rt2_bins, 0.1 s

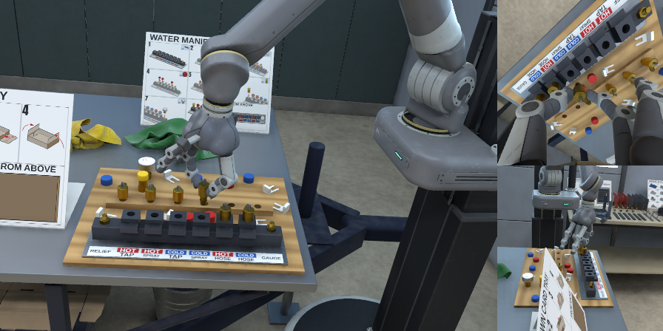R 600 104 147, 7 -8 -99, 69 -72 11, 19, tips 0 -23 175, 30 103 173, 0 20 178, -30 103 173. Camera 699 988 707, -18 -85 -49, -98 15 10

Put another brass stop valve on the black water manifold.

0 129 134 126 128 128 128 248 128 128 128 128 126 129 128 128 128 128 126 129
